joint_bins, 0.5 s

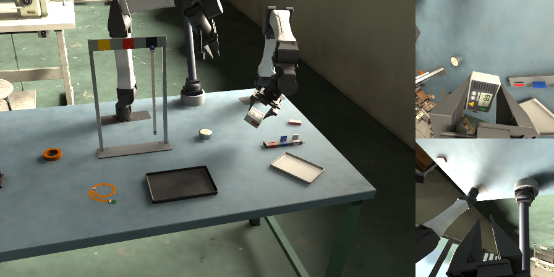R joints 65 -2 79 78 59 -90, 159 27 263, -31 55 -78, -38 -82 -43, 23. L joints 20 21 86 71 62 -18, 347 123 106, -14 -45 -88, 59 68 -44, 55. Camera 1526 -534 814, -79 32 -52, 35 94 4

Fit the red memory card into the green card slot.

128 128 128 128 128 128 78 125 170 66 140 174 212 152
